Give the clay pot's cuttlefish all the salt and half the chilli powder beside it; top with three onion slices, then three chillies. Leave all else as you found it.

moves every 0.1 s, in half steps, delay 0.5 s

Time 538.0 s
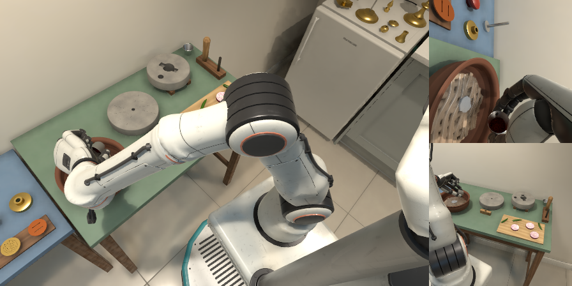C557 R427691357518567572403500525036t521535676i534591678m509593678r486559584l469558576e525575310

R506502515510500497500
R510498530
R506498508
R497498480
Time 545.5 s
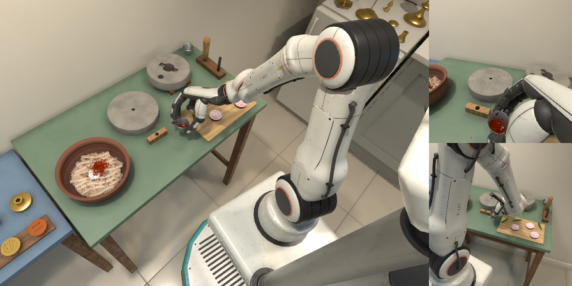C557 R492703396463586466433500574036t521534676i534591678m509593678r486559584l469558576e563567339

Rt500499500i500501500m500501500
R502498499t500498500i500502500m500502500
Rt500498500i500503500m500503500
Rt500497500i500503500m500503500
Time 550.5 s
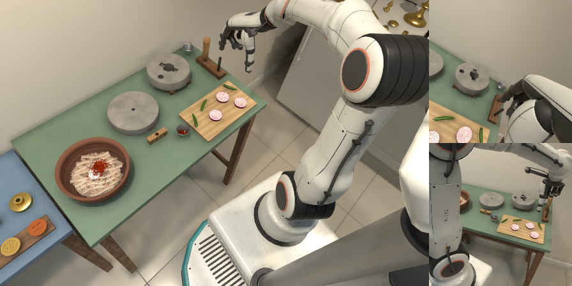C557 R535661445500600500437500578087t521494678i526641678m507564625r486557594l469555585e571563326

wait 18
R502502499
R502512499e500514500
R502528499e500530500
R499540498e500540500
R500548500e500542503
R502550499e500542503
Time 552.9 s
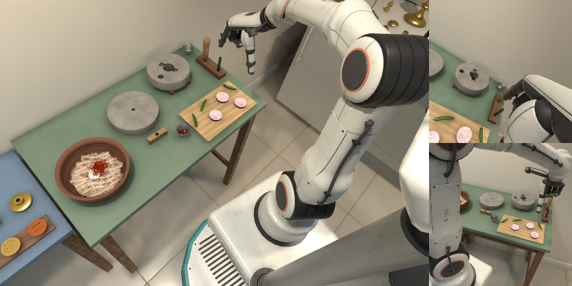C557 R535661445500600500437500578099t521485675i522648676m509561606r486557594l469555585e571563326

R502544499e500542500
R499538498e500542497
R499538498e500542497
R502538499e500540500
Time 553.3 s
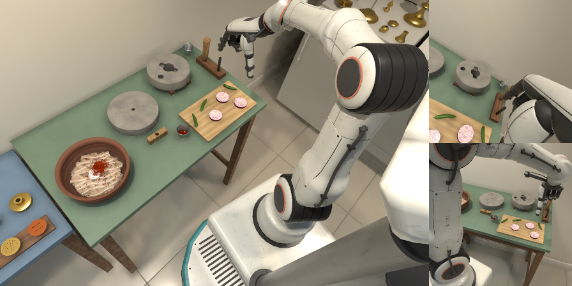C557 R535666445500600500437500578099t521485675i522648676m509561606r486557594l469555585e571569326

R502538499e500540500
R502538499e500540500
R499538498e500540500
R500538500e500540500
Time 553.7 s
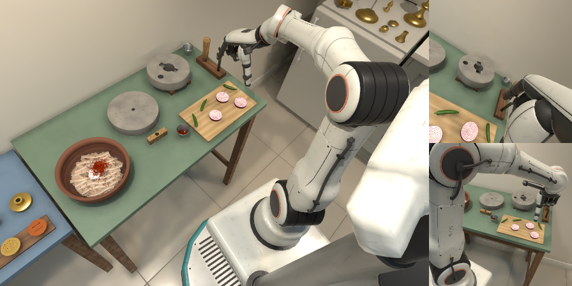C557 R535677445500600500437500578099t521485675i522648676m509561606r486557594l469555585e571578327

R502540499e500542500
R502540499e500542500
R500536497e500540497
R499524498e501538494
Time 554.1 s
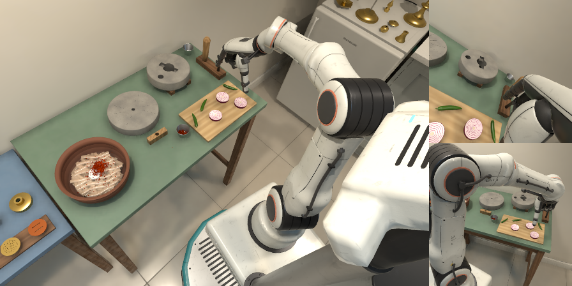C557 R536686445500600500437500578099t521485675i522648676m509561606r486557594l469555585e571587327

R502512499e501524494
hold
hold
hold
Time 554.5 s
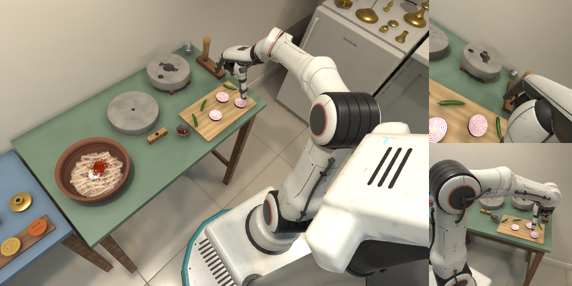C557 R536695445500600500437500578099t521485675i522648676m509561606r486557594l469555585e571596327

hold
hold
hold
hold
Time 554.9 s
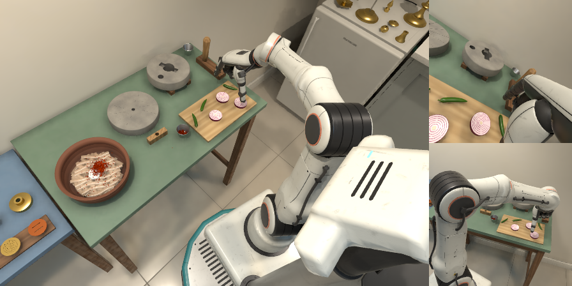C557 R536698445500600500437500578099t521485675i522648676m509561606r486557594l469555585e571601326

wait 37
R498500501t500506501i499492502
R498502501t500511501i499487502
Rt500515501i500483501
Rt500513500i500488500
Rt500512500i500490500
Rt500513500i500488500
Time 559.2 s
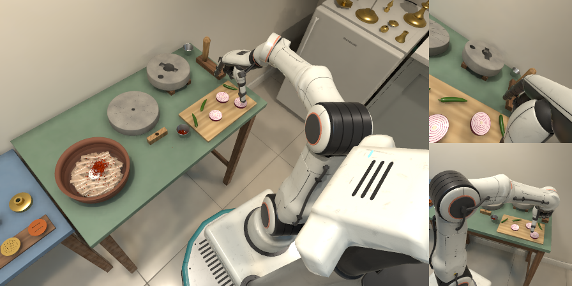C557 R536698445500600500437500578099t521485675i522648676m509561606r486557594l469555585e571601326

Rt500513500i500488500
Rt500512500i500489500
Rt500509498i500488491
Rt500509493i500494497
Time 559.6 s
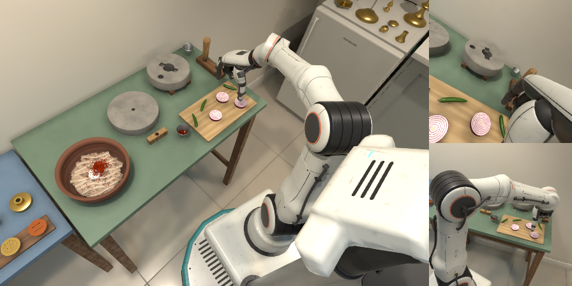C557 R535699445500600500437500578075t522500677i521630678m509561606r486557594l469555585e571601327

Rt500505495i500496492
R492510496t500501498i500499496
R481526491t500497504
R480538490
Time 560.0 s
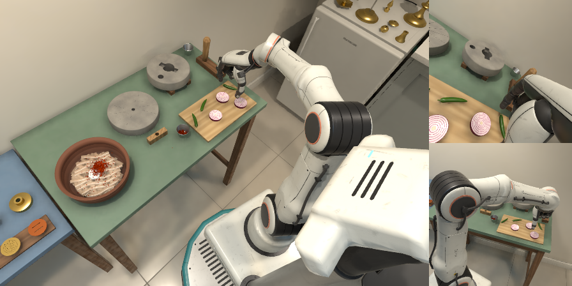C557 R535699445500600500437500578053t521515677i521617678m509561606r486557594l469555585e571601327

R484542492t500502498
R490544493t500504497i500499500m500500499
R494544495t500505500i500495497m500500498r500500498l501500498
R498536497t500500499i501497494m500501500r499500500l501500500
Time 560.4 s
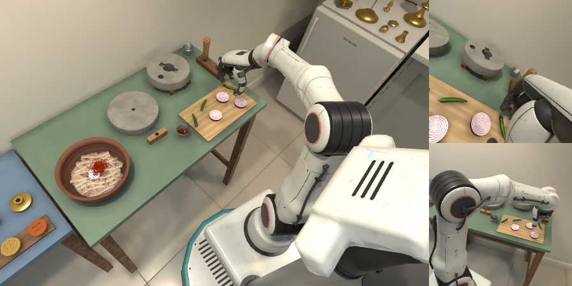C557 R535699445500600500437500578040t522523672i521608670m509561606r486557594l469555585e571601327

R500538497t500503493i501497491
R500544497t500504489i501498491m500500501r500500501
R498544497t500505491i501496494
Rt501505491i501495497
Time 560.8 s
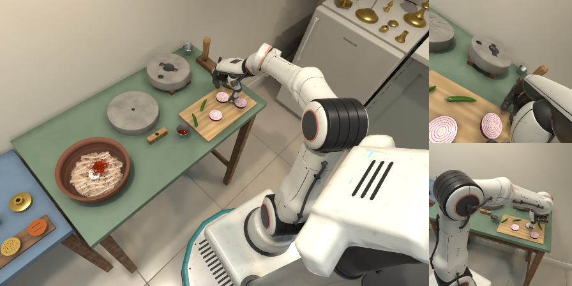C557 R531709444500600500437500578040t522524672i521608668m509561606r486557594l469555585e570601329

R494528499t502504493i501496499
Rt502502499i500499500
Rt500502504i500497500m500500498r500500499l500500499
R496508498t500504505i500497500m500500495r500500496l500500496
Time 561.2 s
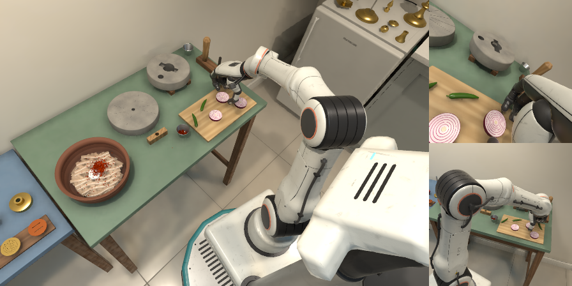C557 R532712443502600498438503578036t522525666i523602659m509562606r485557594l470555585e569602331

R499500498t501506502i501494499l501500496
R499486498t502507499m500500495r500500496l501501496
R498468497m500500495r500500496l501501496
R494442495t501506497r500500496
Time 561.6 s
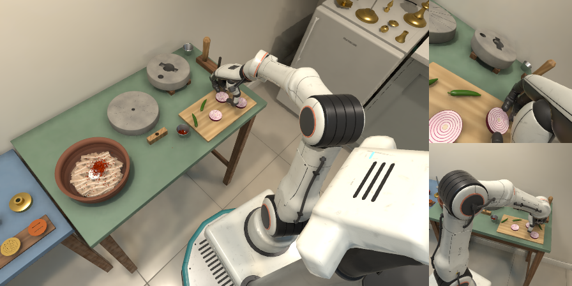C557 R531714444501600499437501578029t522530655i524599655m509562606r486557594l470555585e569602332

R488424491t500504497m500500496r500501496l500501497
R485422486t500505497i501495499m500501496l500501497
R483430483
R486452488t501507498i501494499m500501497r499501498l500501498
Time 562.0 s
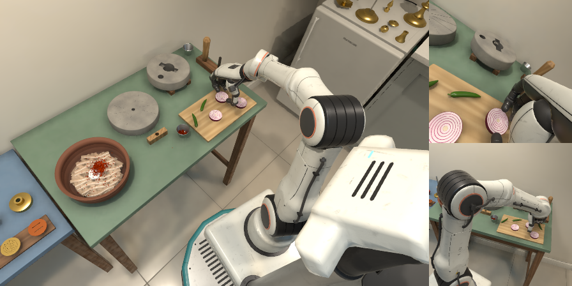C557 R531713443501600499437501578028t522531659i524598656m509562601r486557590l470556581e569602331

hold
Rt501508497i501493498m500501497r500501497l500501498
R502500499500500500500
Rt500508496m500501498r500502497l500501498
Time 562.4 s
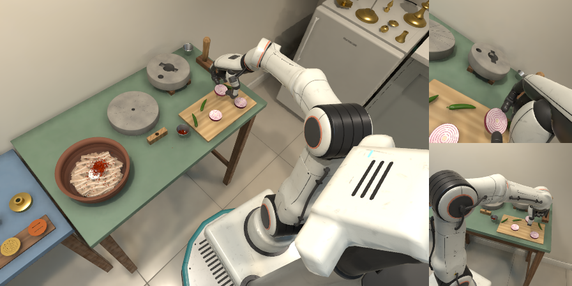C557 R528699441500600500437500578026t523532657i524597656m509562595r486558585l470557577e570600324

hold
R488496487
R466494468500498500500m500500499r499502499
R445490449t500506498i501494498
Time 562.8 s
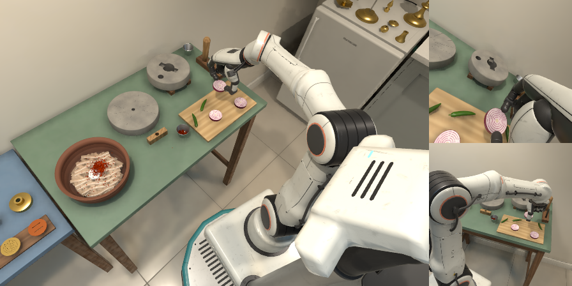C557 R526693440500600500437500578026t523532657i524596656m509563592r486558583l469558575e571600321

R430488435500496500500
R422486428t500507498i501493498
R421488426500496500500t500508498
R423488425498494501500i501493497
